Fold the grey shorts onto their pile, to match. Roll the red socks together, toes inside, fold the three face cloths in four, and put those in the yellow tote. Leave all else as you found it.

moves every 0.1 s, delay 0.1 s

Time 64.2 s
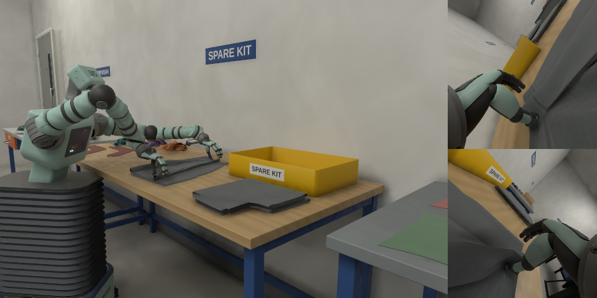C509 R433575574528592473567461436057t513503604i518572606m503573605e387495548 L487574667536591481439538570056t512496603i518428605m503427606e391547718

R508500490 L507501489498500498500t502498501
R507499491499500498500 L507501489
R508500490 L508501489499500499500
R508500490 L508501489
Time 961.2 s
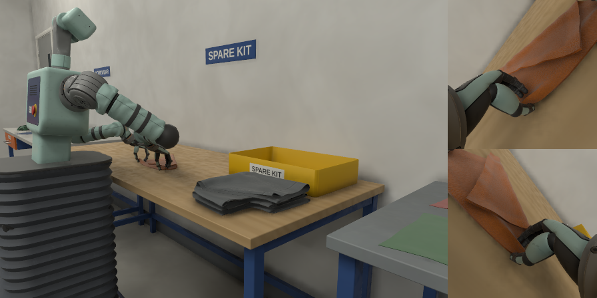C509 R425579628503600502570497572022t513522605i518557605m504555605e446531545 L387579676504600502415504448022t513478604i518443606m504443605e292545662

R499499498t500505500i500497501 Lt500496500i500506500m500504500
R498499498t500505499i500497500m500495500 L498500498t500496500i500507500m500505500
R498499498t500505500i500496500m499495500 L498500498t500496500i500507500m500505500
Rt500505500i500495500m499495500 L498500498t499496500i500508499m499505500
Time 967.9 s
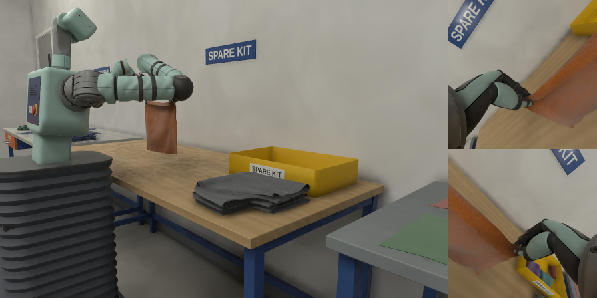C509 R439501622510599509576486563000t512533604i518546606m503544605e459487547 L401501668511599508424514437000t514469606i519458606m506458605e325498687

hold
hold
hold
hold
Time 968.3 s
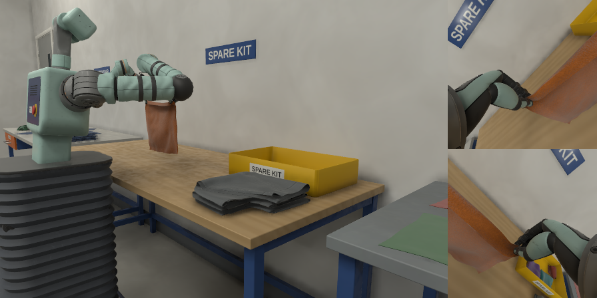C509 R439501622510599509576486563000t512533604i518546606m503544605e459487547 L401501668511599508424514437000t514469606i519458606m506458605e325498687

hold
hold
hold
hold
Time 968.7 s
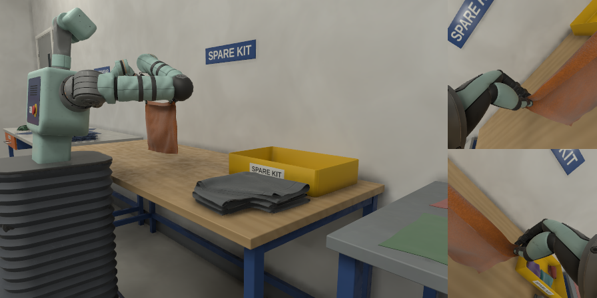C509 R439501622510599509576486563000t512533604i518546606m503544605e459487547 L401501668511599508424514437000t514469606i519458606m506458605e325498687

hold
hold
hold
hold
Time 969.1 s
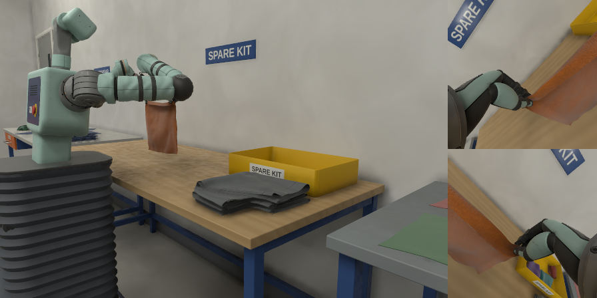C509 R439501622510599509576486563000t512533604i518546606m503544605e459487547 L401501668511599508424514437000t514469606i519458606m506458605e325498687

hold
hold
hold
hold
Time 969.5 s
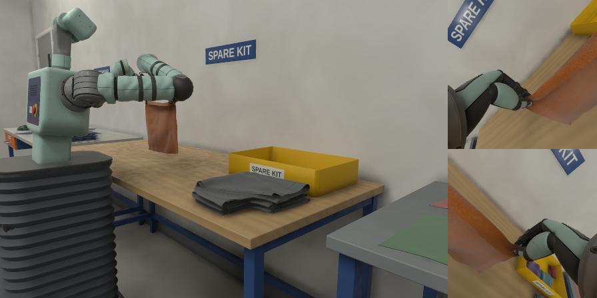C509 R439501622510599509576486563000t512533604i518546606m503544605e459487547 L401501668511599508424514437000t514469606i519458606m506458605e325498687

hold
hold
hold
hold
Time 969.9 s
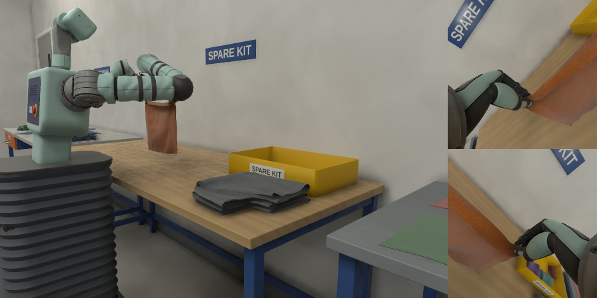C509 R439501622510599509576486563000t512533604i518546606m503544605e459487547 L401501668511599508424514437000t514469606i519458606m506458605e325498687

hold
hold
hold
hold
R499504498 L498504498
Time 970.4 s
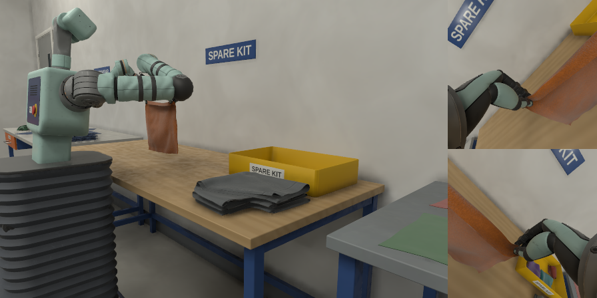C509 R439501622510599509576486563000t512533604i518546606m503544605e459487547 L401501668511599508424514437000t514469606i519458606m506458605e325498687

R498510497 L497510497500500501500
R497516497499500501500 L497516497
R497520497 L497520497499500501500e498520497
R497520498499500501500 L498520497499500501500e499521496
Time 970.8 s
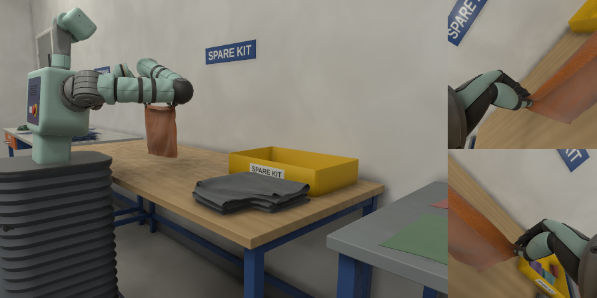C509 R439507621510599508576487563000t512533604i518546606m503544605e459490546 L400507668510599508424513437000t514469606i519458606m506458605e324501687

R498519498499500501500 L499519498499500501500e498519496
R499517499499500501500 L500516499e498516496
R501515500499500501500 L501514500499500501500e500515496
R505512503499500501500 L504512503e502514495
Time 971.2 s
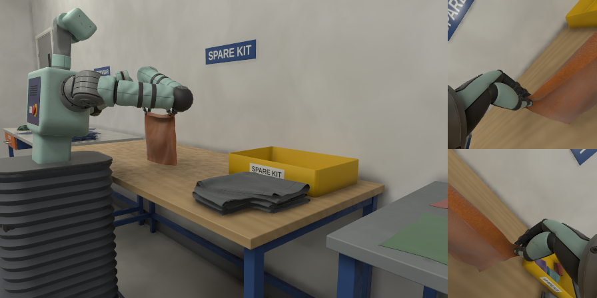C509 R438515621508599507577490564000t512533604i518546606m503544605e459497546 L400515667509599506423511437000t514469606i519458606m506458605e323509685

R509510507 L509511507500500501500e506515494
R514509510500500501500 L514510510500500501500e509515493
R517509512500500501500 L516509513499500501500e511513493
R517508513499500501500 L517508514499500501500e511512493
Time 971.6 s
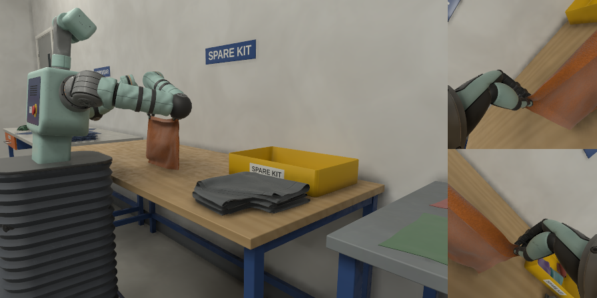C509 R443520625506600505577492564000t512533604i518546606m503544605e458504546 L405521671507600505423508437000t514469606i519458606m506458605e324515683

R517509513 L517509513
R515509512 L515509512
R513510510 L513510510
R512511509 L512511509
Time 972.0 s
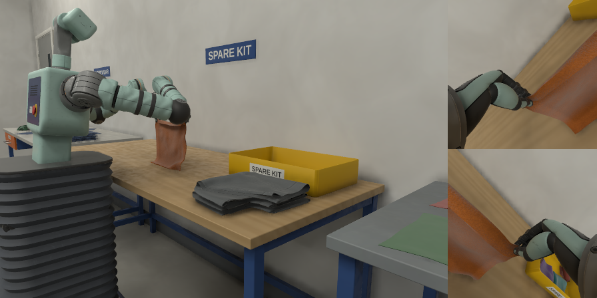C509 R451525631505600504577494564000t512533604i518546606m503544605e456508548 L412526677505600504423507436000t514469606i519458606m506458605e329519680

R512512509 L512511509
R512512509 L512512509
R512512509 L511512510
R511513509 L511513509
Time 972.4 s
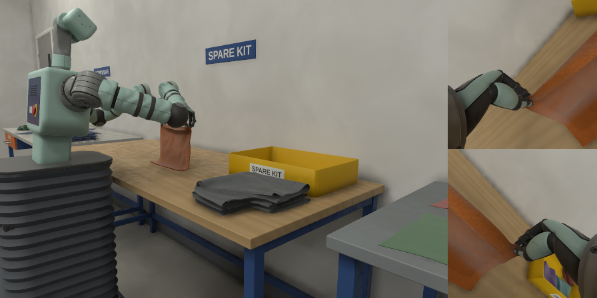C509 R456531635505600504577493564000t512533604i518546606m503544605e454512549 L417532682505600504423507436000t513469606i519458606m506458605e331522678

R511513509 L511513508
R511513508501500499500 L511513508501500499500
R511514508502500498500 L511514509502500498500
R511515509503500497500 L511515509503500497500
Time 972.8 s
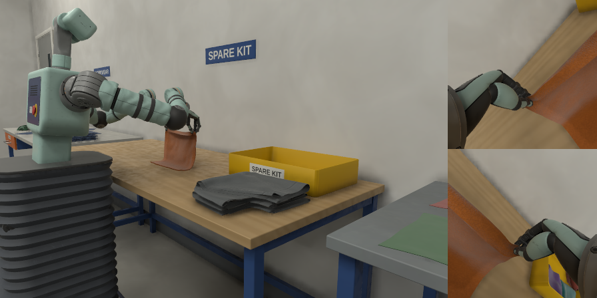C509 R461538640506600505577493564000t512533604i518546606m503544605e453514551 L423538686506600505423508437000t513469606i519458606m506458605e333524676

R511515508503500497500 L511515508503500497500
R509515507503500497500 L509515507503500497500
R507516505503500497500 L506515505503500496500
R502516501504500496500 L501516501503500495500
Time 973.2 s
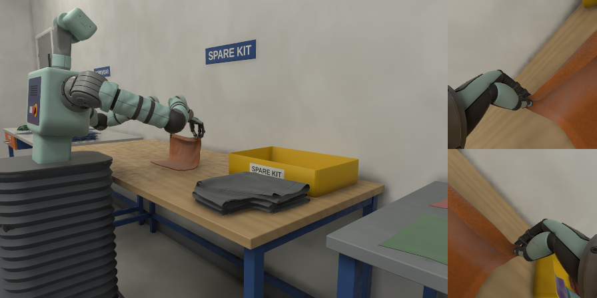C509 R466546644510599508576487563000t512533604i518546606m503544605e451517552 L428546691510599509424513437000t513469606i519458606m506458605e334527674

R497517497505500494500 L496517497504500494500
R492517493505500494500 L492517493505500494500t504463480
R489517490505500494500 L489517491505500494500
R488516489505500494500 L488516490505500494500
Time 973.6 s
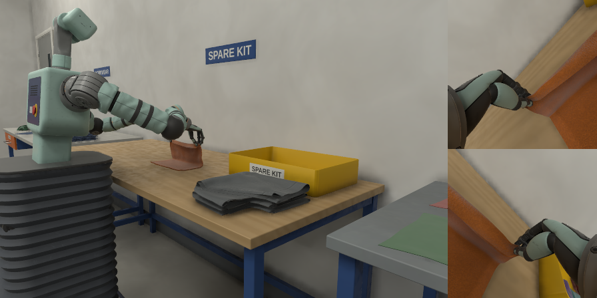C509 R465554643518597515575477562000t512534604i518546606m503544605e450523548 L426554689518597515425523438000t513469606i519458606m506458605e329533672

R488516489505500494500 L488515489506500493500
R488515489506500493500 L488515489506500493500
R487514489506500493500 L487514489505500494500
R486513488505500493500 L486513488505500494500
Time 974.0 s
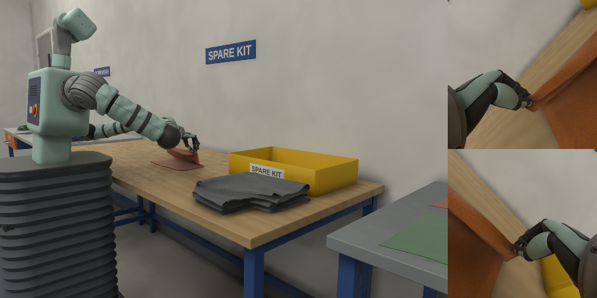C509 R461560639526594522573466560000t512534604i518546606m503544605e447531542 L422560686527594522428534440000t513469606i519458606m506458605e320540669

R485513488505500494500 L486512488505500493500
R488510490504500495500 L488510490505500494500
R491506492503500496500e497505493 L491506492504500496500
R495502495 L495502495
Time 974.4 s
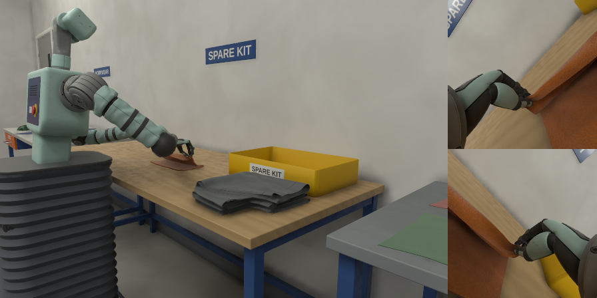C509 R455566635535589529569454557000t512534603i518546606m503544605e444537536 L416566681536589529432546443000t513469606i519458606m506458605e311546664

hold
hold
hold
hold
